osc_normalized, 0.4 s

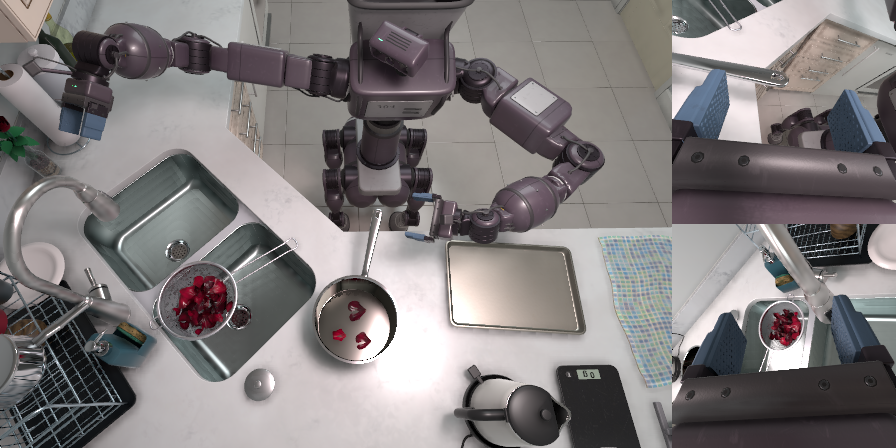R 498 -760 1364, 85 -26 -46, -44 -83 -34, 81. L 607 4 1132, -31 -91 -29, -94 23 26, 94. Camera 1036 -215 2044, -41 1 -91, 2 100 1

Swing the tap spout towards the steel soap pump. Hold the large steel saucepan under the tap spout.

[0.055, -0.098, -0.002, -0.003, -0.153, -0.074, -0.72, 0.016, -0.151, -0.050, -0.118, 0.644, 0.396, -1.00]
